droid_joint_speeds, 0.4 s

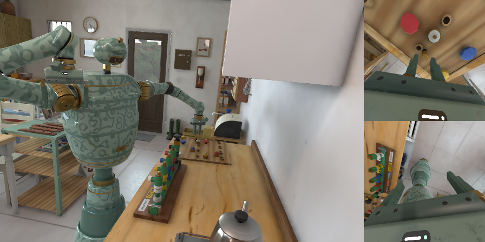R joints 151 75 -102 127 -115 153 -156, 251 -331 442, 0 0 -100, -50 -87 0, 110. L joints 84 102 -116 66 127 -71 -51, 168 742 77, 0 0 -100, -48 -88 0, 30. Torso joints 445. Base. Camera 999 -735 619, -53 80 -26, 82 57 8

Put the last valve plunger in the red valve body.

[0.00, 0.00, 0.00, 0.00, 0.00, 0.00, 0.00, 0.00, -0.02, -0.08, -0.16, -0.06, 0.08, 0.17, -0.10, 0.73, 0.000, 0.000, 0.000, 0.000]
